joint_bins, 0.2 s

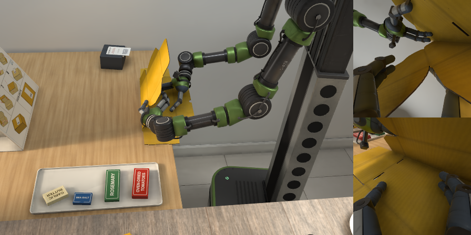R joints -3 -1 78 70 -81 4, 531 -13 19, 65 63 -42, 72 -69 8, 110, tips 0 -64 146, 12 63 147, -12 63 147. L joints 11 11 67 74 -64 -161, 560 82 98, -3 -100 -1, 87 -2 -50, 68, tips 0 42 145, 12 -43 146, -12 -43 146. Torso joints 721. Base. Camera 462 1388 1096, 0 -77 -64, -100 -4 5

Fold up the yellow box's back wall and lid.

128 128 128 128 128 128 217 128 128 128 128 128 128 128 127 127 127 153 97 117 117 139 138 128 128 128 128 128 128 128 128 128 128 128 128 128
